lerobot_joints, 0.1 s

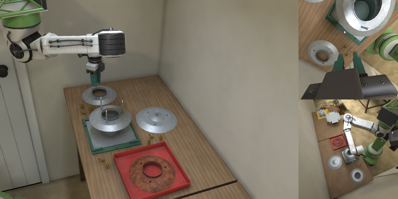R joints 59 103 -109 129 -91 67 -54, 635 -3 220, 0 0 -100, -85 -53 0, 27. Torso joints 555. Base. Camera 5 -1141 1044, 54 61 -58, 78 -63 6
{"j1.pos": 59.0, "j2.pos": 103.1, "j3.pos": -108.8, "j4.pos": 129.1, "j5.pos": -91.4, "j6.pos": 67.4, "j7.pos": -53.8, "grip.pos": 29, "t1.pos": 555.4, "forward.pos": 0.0, "left.pos": 0.0, "turn_left.pos": 0.0}

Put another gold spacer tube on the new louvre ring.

{"j1.pos": 49.9, "j2.pos": 100.3, "j3.pos": -110.2, "j4.pos": 130.4, "j5.pos": -95.0, "j6.pos": 67.9, "j7.pos": -42.4, "grip.pos": 29, "t1.pos": 555.3, "forward.pos": 0.1, "left.pos": 0.0, "turn_left.pos": 0.0}
